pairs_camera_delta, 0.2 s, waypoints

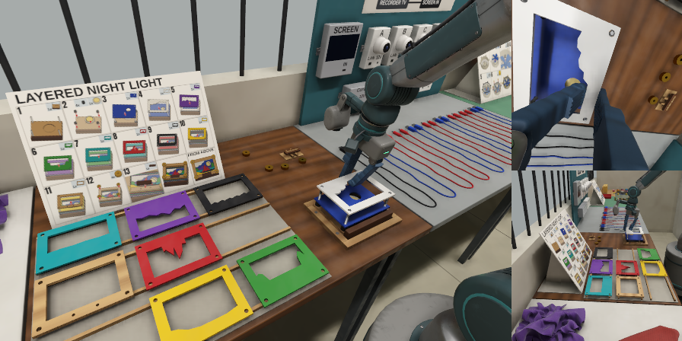R 234 12 731, -13 71 69, -47 -66 59, 19. Base. Camera 503, 5 -81 -59

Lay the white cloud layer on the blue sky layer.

position x=-1 y=+15 z=+11 rotation rx=+0.0 ry=+0.0 rz=+0.0 grip=-19 | base forward=+0 left=+0 turn_left=+0.0
